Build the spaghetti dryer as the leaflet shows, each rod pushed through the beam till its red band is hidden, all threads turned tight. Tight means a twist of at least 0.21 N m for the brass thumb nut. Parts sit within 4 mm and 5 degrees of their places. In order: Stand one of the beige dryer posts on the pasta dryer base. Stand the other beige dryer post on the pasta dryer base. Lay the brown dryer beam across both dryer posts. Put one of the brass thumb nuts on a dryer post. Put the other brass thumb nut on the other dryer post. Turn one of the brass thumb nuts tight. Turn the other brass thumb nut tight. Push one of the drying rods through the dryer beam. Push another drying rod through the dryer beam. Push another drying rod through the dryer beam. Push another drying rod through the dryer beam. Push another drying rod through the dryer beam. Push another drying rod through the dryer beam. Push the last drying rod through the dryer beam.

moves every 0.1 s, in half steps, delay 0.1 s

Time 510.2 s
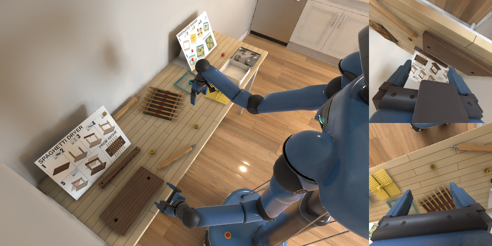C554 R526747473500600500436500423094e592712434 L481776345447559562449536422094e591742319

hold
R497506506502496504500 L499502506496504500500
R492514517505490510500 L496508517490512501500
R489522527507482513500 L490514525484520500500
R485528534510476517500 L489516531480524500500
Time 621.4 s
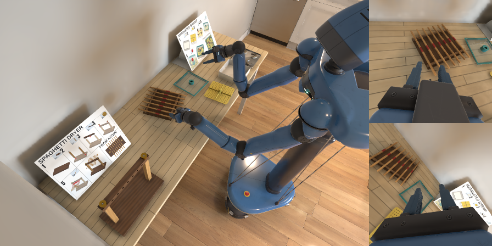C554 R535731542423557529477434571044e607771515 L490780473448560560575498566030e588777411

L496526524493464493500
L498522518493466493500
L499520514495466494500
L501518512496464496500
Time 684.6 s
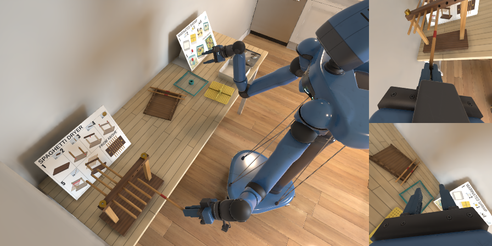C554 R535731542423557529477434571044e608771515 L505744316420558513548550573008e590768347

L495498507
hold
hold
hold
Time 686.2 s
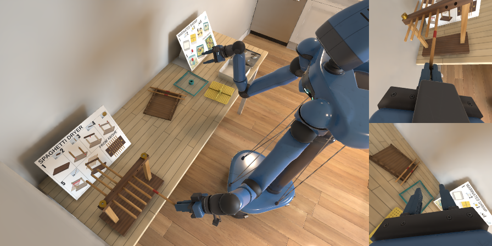C554 R535731542423557529477434571044e607771515 L498744320420558513548550572008e587767349

L464500524
L455500530
L451500533
L451498533
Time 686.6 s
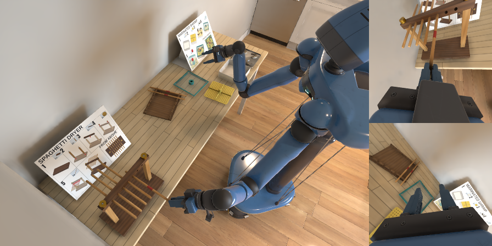C554 R535731542423557529477434571044e608771515 L489744326420558513548550572008e582765352

L451498531
L453500531
L453500531
L451500533
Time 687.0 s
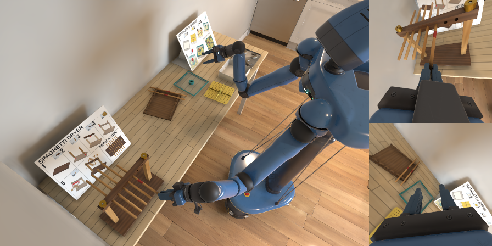C554 R535731542423557529477434571044e608771515 L476744334420558513548550572008e576763356

L453498533
L462498526
L472500519
L485498510
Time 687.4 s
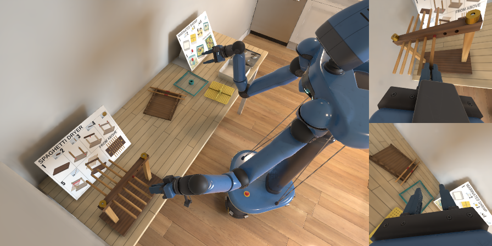C554 R535731542423557529477434571044e607771515 L468744340420558513548550572008e572760359

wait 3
L502500500
L502500500500500500510
hold
hold
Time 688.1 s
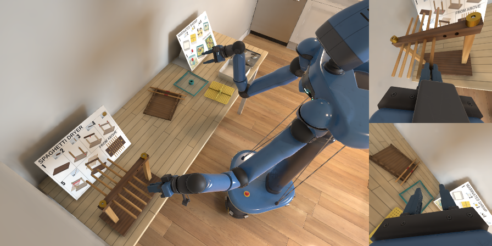C554 R535731542423557529477434571044e607771515 L469744340420558513548550572008e572759360

hold
hold
hold
L508488503
L523470506
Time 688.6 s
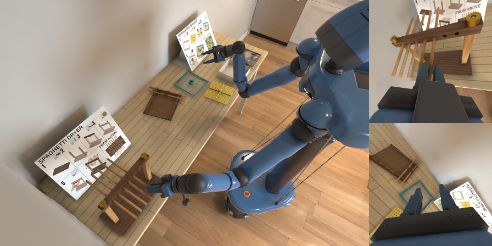C554 R535731542423557529477434571044e608771515 L469744340420559513548550572018e572759360

L530462523502498500500
L529470549506498497500
L519490576508498495500
L507510596512498495500
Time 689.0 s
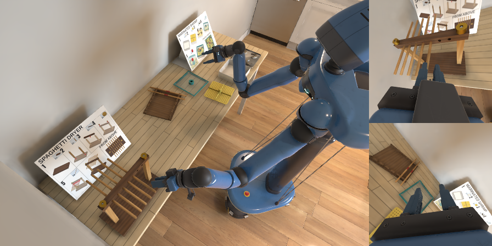C554 R535731542423557529477434571044e608771515 L475737350420559514547547575018e571761363

L500526604514498495500
L500532604514498495500
L502534602514498495507
L504536602514498495500
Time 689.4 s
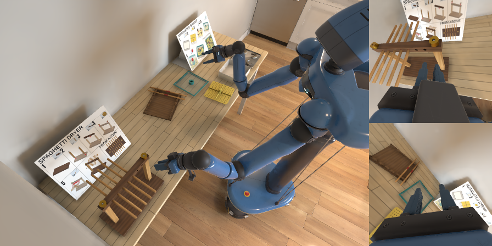C554 R535731542423557529477434571044e607771515 L475743370422561517547538580018e573767375

L506536604513498493500
L506534604513500493500
L508534602513500493500
L512534601513500493500
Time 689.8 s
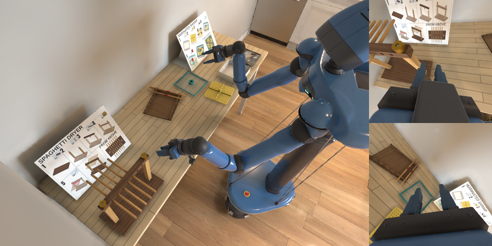C554 R535731542423557529477434571044e607771515 L476752396426563524548526584025e577771386

L514534603515500492500
L514534603515500490500
L516534603513498491500
L516532603513498491500
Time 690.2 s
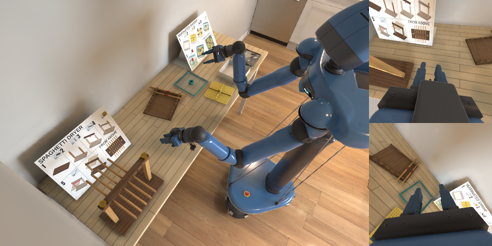C554 R535731542423557529477434571044e607771515 L479759416429565529549515586025e581775396

L518532603513500491500
L518532603513500489500
L518530601513498489500
L518530603513496489500
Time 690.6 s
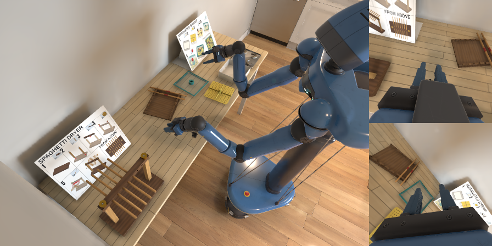C554 R535731542423557529477434571044e607771515 L483766439434567535548502588025e583775404

L518532603513496491500
L520530601513494491500
L520530601513494491500
L518528601513492491500
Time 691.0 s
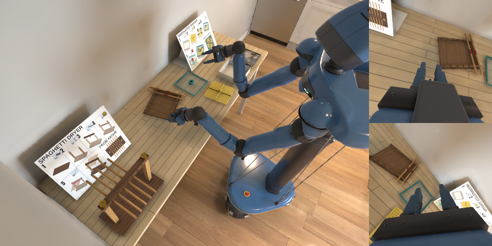C554 R535731542423557529477434571044e607771515 L487773462438568539544490589025e586775413

L518530601511490493500
L518528601512490495500
L518528601512490495500
L520526601512490497500
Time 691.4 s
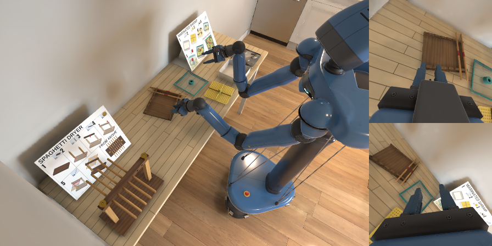C554 R535731542423557529477434571044e607771515 L491781487439568540535478591025e588773422

L524528600512490499500
L526528598512492499500
L527530594512492499500
L529534590510494501500
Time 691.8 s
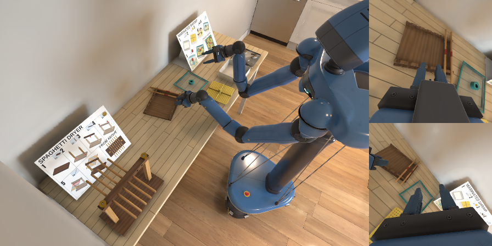C554 R535731542423557529477434571044e607771515 L496787506437566541529471591025e590769432

L525534574508496501500
L519534548506498501500
L510524525
hold
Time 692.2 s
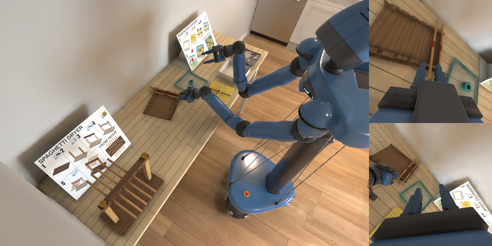C554 R535731543423557529477434571044e607771515 L501794521435563543527466590025e592767437

L500500500
hold
hold
L503520506
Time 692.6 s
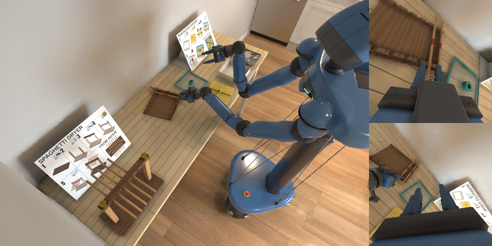C554 R535731542423557529477434571044e608771515 L501795521435563543527466590025e592767437

L505538512
L505540512
L505530510502500500500
L505518506
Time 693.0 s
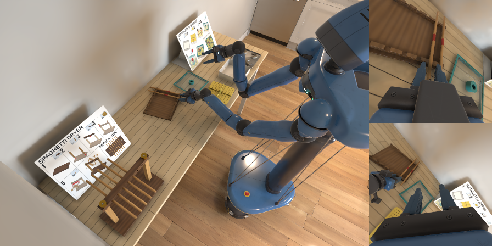C554 R535731542423557529477434571044e608771515 L502803524435563543527465590025e593767438

hold
hold
L500498500500500500474
hold
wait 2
